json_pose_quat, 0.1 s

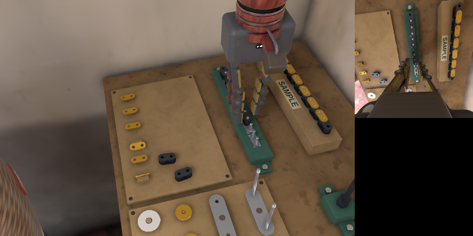R 579 -147 827, 0 0 -100, 87 -49 0, 23. Base. Camera 249 -407 1281, 37 53 -76, 78 -62 -6
{"arm": {"position": [0.579, -0.147, 0.827], "rotation": [0.000, 0.862, 0.507, 0.000], "gripper": 0.023}, "base": [0.000, 0.000, 0.000]}

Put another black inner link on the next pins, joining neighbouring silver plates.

{"arm": {"position": [0.556, -0.143, 0.832], "rotation": [0.000, 0.914, 0.406, 0.000]}}
